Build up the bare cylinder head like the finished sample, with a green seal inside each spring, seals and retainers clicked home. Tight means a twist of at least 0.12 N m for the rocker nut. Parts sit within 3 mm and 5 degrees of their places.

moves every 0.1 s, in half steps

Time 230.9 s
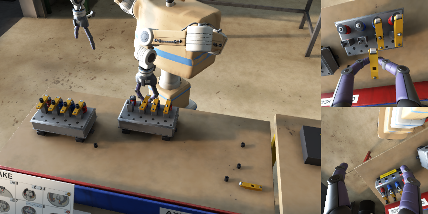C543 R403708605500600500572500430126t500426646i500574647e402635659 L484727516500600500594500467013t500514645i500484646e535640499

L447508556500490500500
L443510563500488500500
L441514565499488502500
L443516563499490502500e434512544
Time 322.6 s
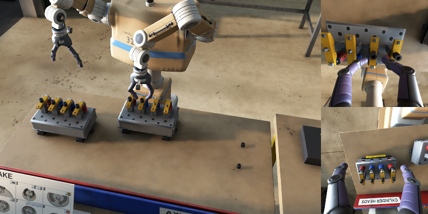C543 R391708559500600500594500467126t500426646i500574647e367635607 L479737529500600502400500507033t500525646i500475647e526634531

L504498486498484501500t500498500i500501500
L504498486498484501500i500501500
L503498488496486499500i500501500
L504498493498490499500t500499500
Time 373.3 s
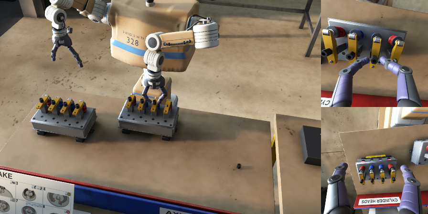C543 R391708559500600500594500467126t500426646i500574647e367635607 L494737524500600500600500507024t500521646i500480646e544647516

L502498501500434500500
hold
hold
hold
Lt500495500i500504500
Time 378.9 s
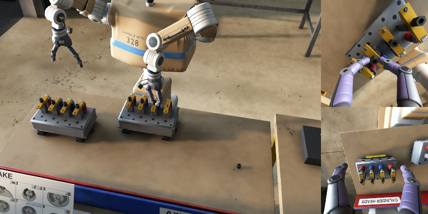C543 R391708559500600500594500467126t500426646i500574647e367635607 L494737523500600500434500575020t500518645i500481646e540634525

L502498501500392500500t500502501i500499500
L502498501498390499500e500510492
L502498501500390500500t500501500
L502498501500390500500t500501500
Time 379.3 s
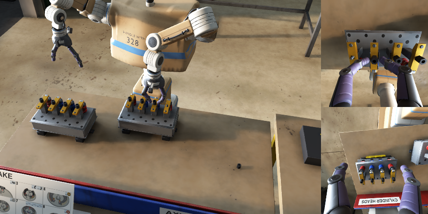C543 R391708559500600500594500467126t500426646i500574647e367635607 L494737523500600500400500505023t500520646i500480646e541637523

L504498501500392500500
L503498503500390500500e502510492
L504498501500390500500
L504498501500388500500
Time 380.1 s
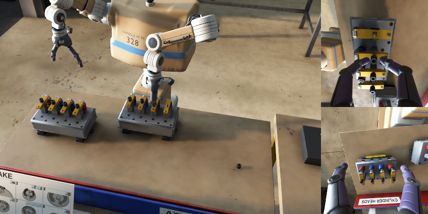C543 R391708559500600500594500467126t500426646i500574647e367635607 L494737523500600500497500400024t500521646i500480646e543642519

L503498503500390500500
L503498503500390500500e500512494
L501498502500390500500
L501498502500390500500
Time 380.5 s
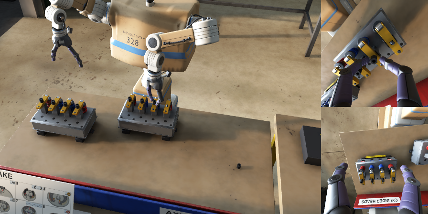C543 R391708559500600500594500467126t500426646i500574647e367635607 L494737523500600500569500427024t500521646i500480646e543644518

L503498503500390500500
L503498503500390500500e501508496
L501498502500392500500
L501498502500398500500
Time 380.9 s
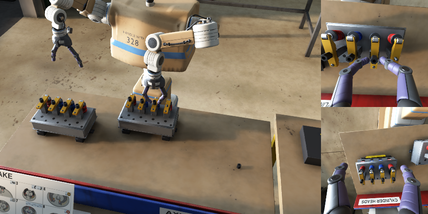C543 R391708559500600500594500467126t500426646i500574647e367635607 L494737523500600500600500498024t500521646i500480646e544647516

L502498501500434500500
L502498501499474502500
hold
hold
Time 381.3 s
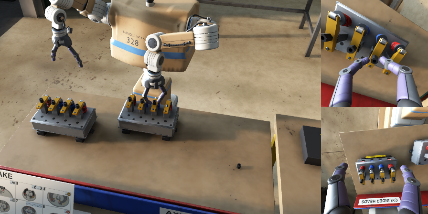C543 R391708559500600500594500467126t500426646i500574647e367635607 L494737523500600500596500528024t500521646i500480646e544648516

Lt500495500i500504500
hold
Lt500495500i500504500
Lt500495500i500504500
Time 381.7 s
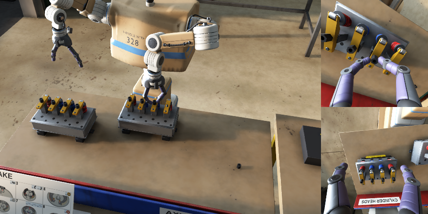C543 R391708559500600500594500467126t500426646i500574647e367635607 L494737523500600500596500528015t500516646i500484646e544648516

Lt500500501i500504500
Lt500501500i500501500
Lt500483492i500524489
Lt500466479i500544469
L503496503500504500500t500458468i500553450
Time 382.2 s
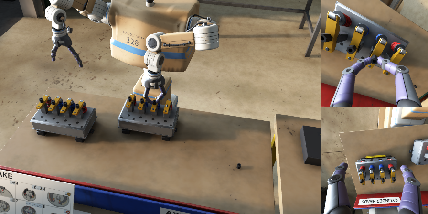C543 R391708559500600500594500467126t500426646i500574647e367635607 L494737523500600500596500528009t500513645i500487646e544648516

L504496501500520500500
L502496501500542500500
L502494501500574500500t500460470i500553450e496488507
L502494501498598499500
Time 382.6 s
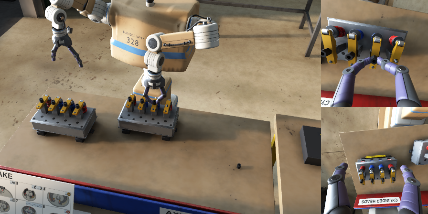C543 R391708559500600500594500467126t500426646i500574647e367635607 L494738523500600500599500488008t500512645i500487646e544647516

L502496501498612499500
L502496501500614500500
L502494501500614500500e495484509
L502496501498618499500
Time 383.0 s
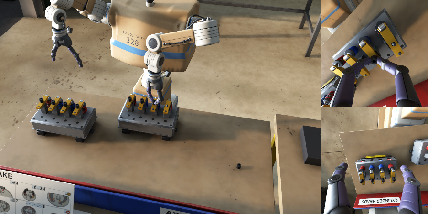C543 R391708559500600500594500467126t500426646i500574647e367635607 L494738523500600500558500419008t500512645i500487646e544645517

L502496501498616499500
L502494501500614500500
L502496501500616500500e493484511
L504496501498616499500
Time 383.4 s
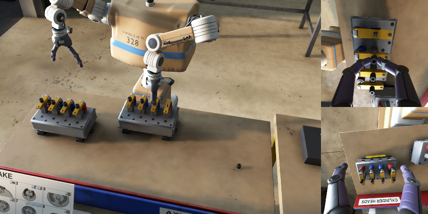C543 R391708559500600500594500467126t500426646i500574647e367635607 L494738523500600500478500402008t500512645i500487646e543642519

L504494501498614499500
L502496501498614499500
L504496501500614500500
L504494501499616502500e497484512
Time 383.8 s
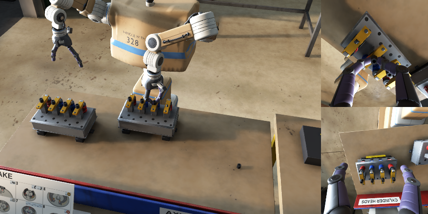C543 R391708559500600500594500467126t500426646i500574647e367635607 L494738523500600500413500450008t500512645i500487646e542640521

L502496501499618502500
L504496501498616499500
L502496501498616499500
L502496501500616500500e495486511
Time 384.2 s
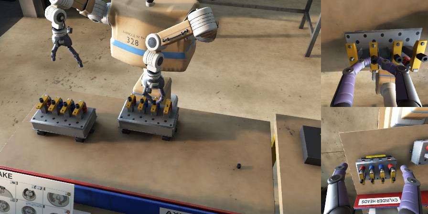C543 R391708559500600500594500467126t500426646i500574647e367635607 L494738524501600500405501531008t500512645i500487646e540637523

L504494501499614502500
L504496501499616502500
L502496501500614500500
L502496501500616500500e492486512
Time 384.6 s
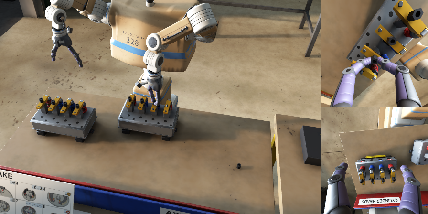C543 R391708559500600500594500467126t500426646i500574647e367635607 L494738524500600500460501591008t500512645i500487646e539634525

L502496501500614500500
L502494501500610500500
L502496501500578500500
L502496501502546501500
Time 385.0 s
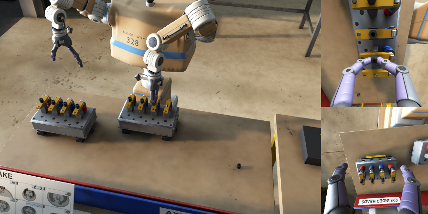C543 R391708559500600500594500467126t500426646i500574647e367635607 L494738524500600499525501597008t500512645i500487646e538632527

L502494501502520501500
hold
hold
L502496501499498502500t500468480i500545466
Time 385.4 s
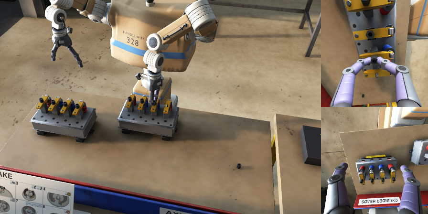C543 R391708559500600500594500467126t500426646i500574647e367635607 L494738524500600500530500595008t500512645i500487646e538632527

L502496501499494502500t500488495i500519492
L502496501500486500500t500501500i500499500
L501496502500474500500t500503500i500497500
L501496502500442500500t500504500i500495500e499502498
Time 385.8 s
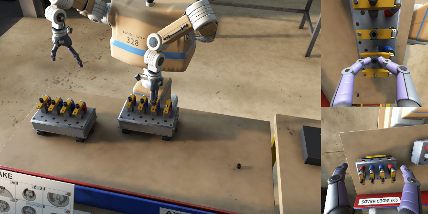C543 R391708559500600500594500467126t500426646i500574647e367635607 L494737523500600500515500599015t500516645i500485646e539632527

L501498502500410500500t500502499i500497500
L503498503500394500500
L504498501500390500500i500499500
L502498501500392500500t500501501i500498500
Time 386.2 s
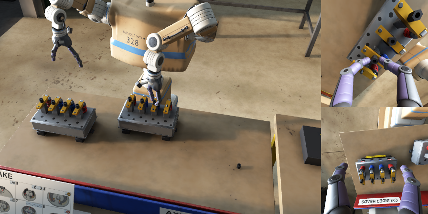C543 R391708559500600500594500467126t500426646i500574647e367635607 L494737523500600500443500582019t500518645i500482646e540634525

L502498501500392500500t500502501e502512492
L502498501500390500500t500502501
L501498502500390500500i500499500
L501498502499390502500t500501500
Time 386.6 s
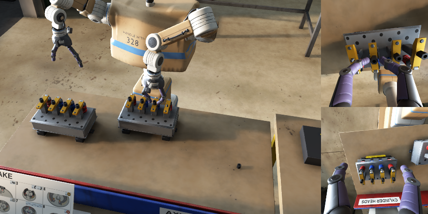C543 R391708559500600500594500467126t500426646i500574647e367635607 L494738523500600500401500516022t500520646i500480646e541636523

L504498501499388502500t500501500e502510492
L504498501500392500500
L504498501500392500500
L502498501500392500500
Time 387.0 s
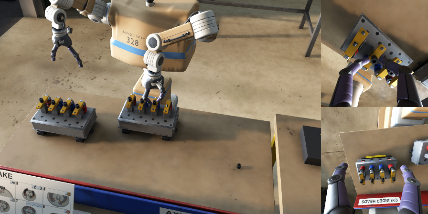C543 R391708559500600500594500467126t500426646i500574647e367635607 L494738523500600500419500441023t500520646i500480646e542639521

L504498501500390500500
L503498503500392500500e502512492
L503498503500390500500
L501498502500392500500
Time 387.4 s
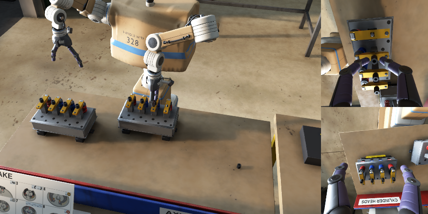C543 R391708559500600500594500467126t500426646i500574647e367635607 L494738523500600500486500401023t500520646i500480646e543641519

L502498501500392500500e502512492
L504498501500390500500
L503498503500388500500
L503498503500388500500e502512492
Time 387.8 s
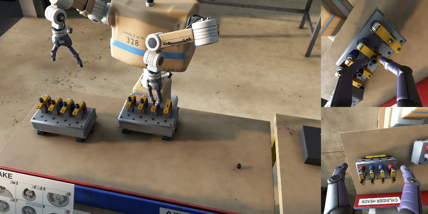C543 R391708559500600500594500467126t500426646i500574647e367635607 L494738523500600500560500420023t500520646i500480646e543644518

L503498503499392502500
L504498501499390502500
L502498501500392500500e500512494
L501498502500392500500
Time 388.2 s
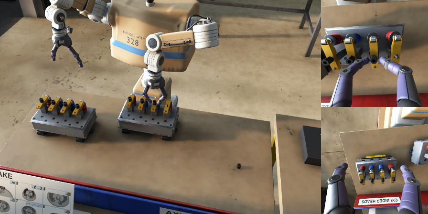C543 R391708559500600500594500467126t500426646i500574647e367635607 L494738523500600500599500488023t500520646i500480646e544647516

L501498502500398500500
L501498502500434500500
hold
hold
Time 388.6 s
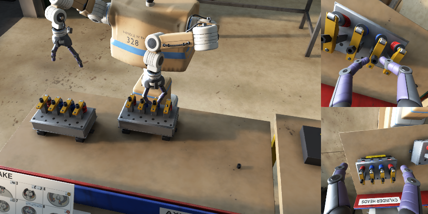C543 R391708559500600500594500467126t500426646i500574647e367635607 L494738523500600500596500526023t500520646i500480646e543648516

L504496501499500502500
hold
L504498501500500500500
Lt500496500i500504500
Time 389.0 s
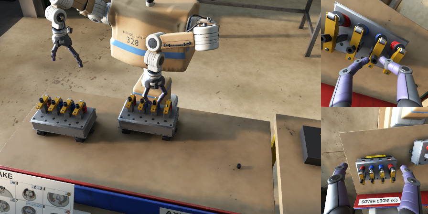C543 R391708559500600500594500467126t500426646i500574647e367635607 L494738523500600500596500527023t500520646i500480646e544648515

L501498502
Lt500496500i500504500
Lt500496500i500504500
Lt500496500i500504500
Lt500498500i500499500
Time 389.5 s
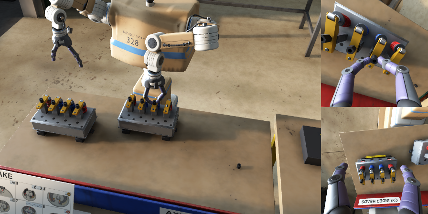C543 R391708559500600500594500467126t500426646i500574647e367635607 L494737523500600500596500526013t500514646i500485646e544648515

Lt500484492i500524488
Lt500469481i500544469
L502498501500504500500t500460469i500554450
L501496502500520500500
L501496502500540500500t500461470e499490504
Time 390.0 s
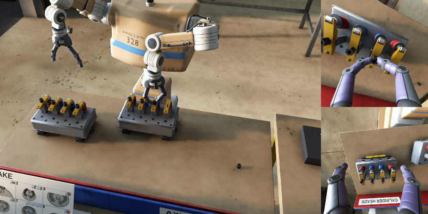C543 R391708559500600500594500467126t500426646i500574647e367635607 L494738523500600500598500521008t500512644i500487645e544648515

L502496501500572500500
L502496501500600500500
L502496501500612500500e498486508
L502496501500616500500
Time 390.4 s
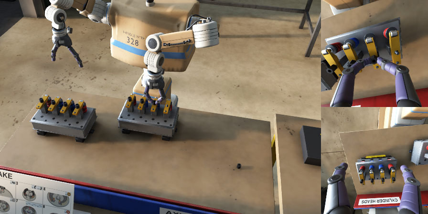C543 R391708559500600500594500467126t500426646i500574647e367635607 L494738523500600500586500449008t500512644i500487645e543646517

L501496502500618500500
L501496502500616500500
L502496501500616500500e494486509
L504496501498614499500
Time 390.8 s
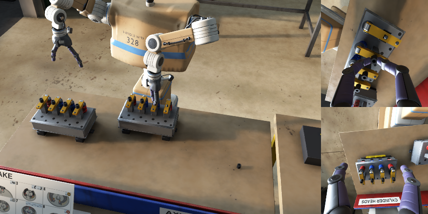C543 R391708559500600500594500467126t500426646i500574647e367635607 L494738523500600501529500404008t500512644i500487645e543643518

L503496503498614501500
L504496501500614500500
L504496501500616500500e493484511
L504496501498614499500
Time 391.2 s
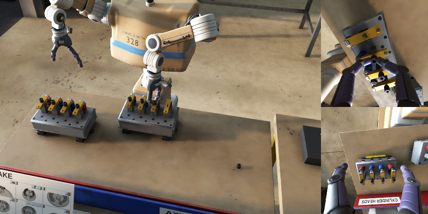C543 R391708559500600500594500467126t500426646i500574647e367635607 L494738523500600500440500420008t500512644i500487645e542641520

L504496501498616499500
L504496501500616500500
L504496501500616500500e497486512
L504496501499618502500
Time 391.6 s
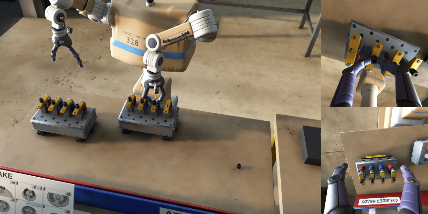C543 R391708559500600500594500467126t500426646i500574647e367635607 L494738524500600500400500491008t500512644i500487645e541638522

L504496501499616502500
L504496501500616500500
L502496501498616499500e491484512
L502496501499614502500
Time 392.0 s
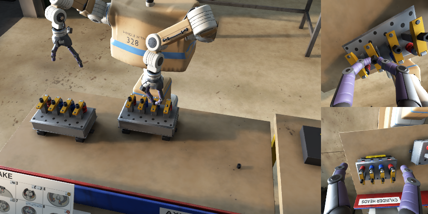C543 R391708559500600500594500467126t500426646i500574647e367635607 L494738524500600500427501569008t500512644i500487645e540635524

L502496501499616502500
L502496501500614500500
L502496501500616500500e490486514
L502496501500610500500
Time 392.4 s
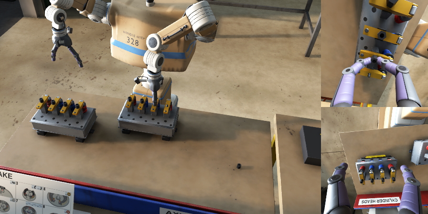C543 R391708559500600500594500467126t500426646i500574647e367635607 L494738524500600500502500600008t500512644i500487645e538633526

L502496501500578500500
L502496501500540500500
L502496501499516502500
hold
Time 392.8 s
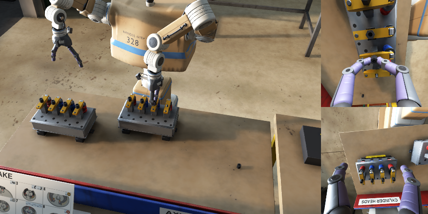C543 R391708559500600500594500467126t500426646i500574647e367635607 L494738524500600499529501596008t500512644i500487645e538632527

hold
L502496501500496500500t500469480i500545466
L502496501500494500500t500489495i500518492
L502496501500486500500t500501500i500499500
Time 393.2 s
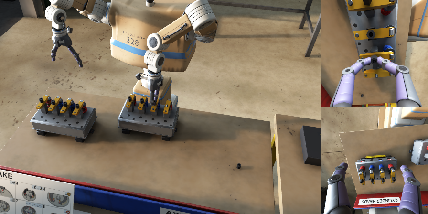C543 R391708559500600500594500467126t500426646i500574647e367635607 L494738524500600499528501596009t500513644i500487645e538632527

L502496501502474501500t500503500i500497500
L501496502502442501500t500503500i500496500
L501498502500410500500
L501498502500394500500e500510492
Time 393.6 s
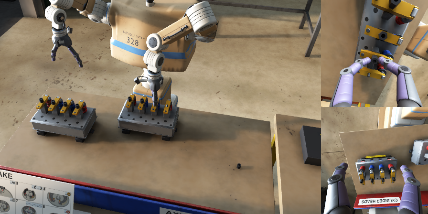C543 R391708559500600500594500467126t500426646i500574647e367635607 L494738524500600500479500598018t500517645i500483646e539633526

L502498501500392500500t500500499
L502498501500390500500
L502498501500390500500t500501500i500499500
L502498501500392500500t500503501i500498500e503512490
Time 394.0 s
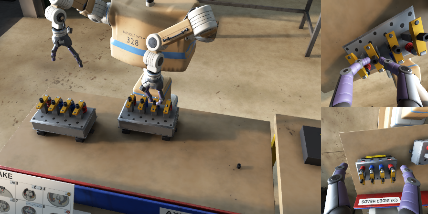C543 R391708559500600500594500467126t500426646i500574647e367635607 L494738523500600500415500553019t500517644i500482646e540635524

L503498503500392500500t500503502i500498501
L503498503500390500500
L504498501500390500500t500501501
L502498501500392500500e502510492
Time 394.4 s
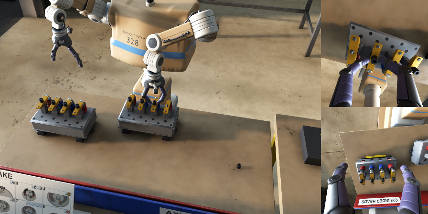C543 R391708559500600500594500467126t500426646i500574647e367635607 L494738523500600500403500477023t500520646i500480647e541638521

L502498501498392499500
L503498503498390499500
L503498503500388500500
L504498501500390500500e504512493
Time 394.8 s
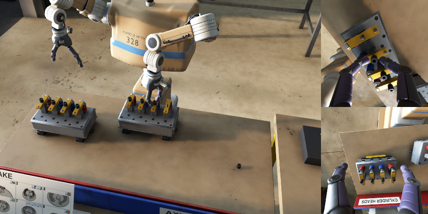C543 R391708559500600500594500467126t500426646i500574647e367635607 L494738523500600500448500414024t500520646i500480647e542640520

L502498501500390500500
L501498502500390500500
L504498501499390502500
L504498501499388502500e504510493
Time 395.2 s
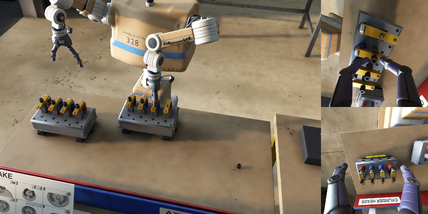C543 R391708559500600500594500467126t500426646i500574647e367635607 L494738523500600500525500403024t500520646i500480647e543643518

L503498503500390500500
L503498503500390500500
L503498503500388500500
L502498501500390500500e502512494
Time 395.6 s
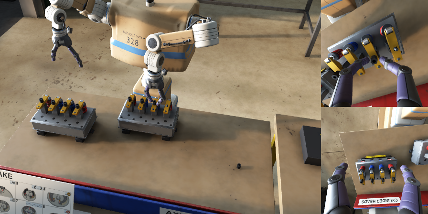C543 R391708559500600500594500467126t500426646i500574647e367635607 L494738523500600500587500451024t500520646i500480647e543646517

L502498501500392500500
L501498502500390500500
L501498502499396502500
L503498503499434502500e503504497
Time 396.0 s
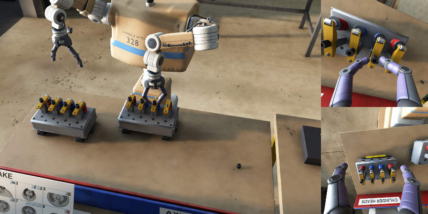C543 R391708559500600500594500467126t500426646i500574647e367635607 L494738523500600500599500516024t500520646i500480647e544648516

L503498503
L503498503500496500500
L501498502
hold
Lt500494500i500505500
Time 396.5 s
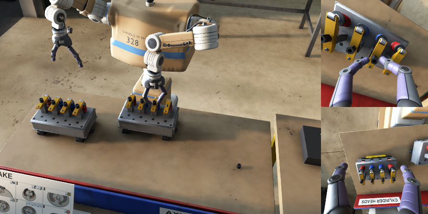C543 R391708559500600500594500467126t500426646i500574647e367635607 L494738523500600500596500527024t500520646i500480647e544648516

hold
Lt500494500i500505500
Lt500494500i500505500
Lt500500499i500502500
Lt500483491i500525487
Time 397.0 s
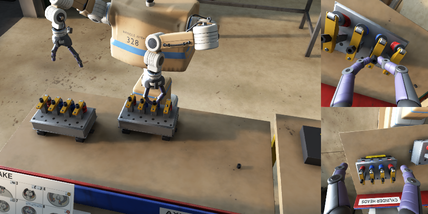C543 R391708559500600500594500467126t500426646i500574647e367635607 L494738524500600500596500527013t500515647i500485647e544648516

Lt500467479i500545467
Lt500458467i500554448
L504496501500504500500t500459468i500553450
L502496501500520500500t500460469
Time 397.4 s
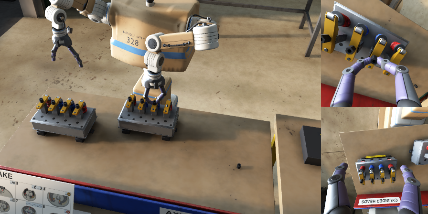C543 R391708559500600500594500467126t500426646i500574647e367635607 L494738523500600500596500527008t500512645i500487646e544648516

L502496501500540500500t500460470
L502496501500572500500
L502496501500600500500
L502496501500612500500e495484509
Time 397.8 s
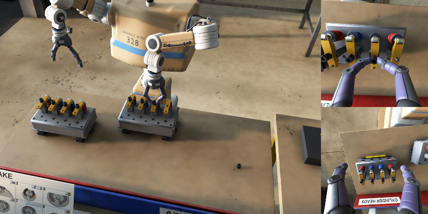C543 R391708559500600500594500467126t500426646i500574647e367635607 L494738523500600500599500488008t500512645i500487646e544647516

L502496501500616500500
L502496501498616499500
L502496501498616499500
L501496502500614500500e495484509
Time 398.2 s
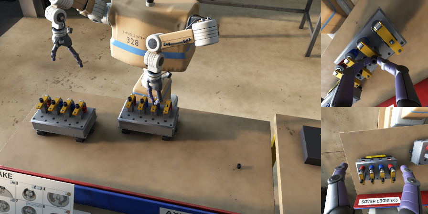C543 R391708559500600500594500467126t500426646i500574647e367635607 L494738523500600500548500412008t500512644i500487646e543644518

L502496501500614500500
L501496502500616500500
L501496502498616499500
L502496501498616499500
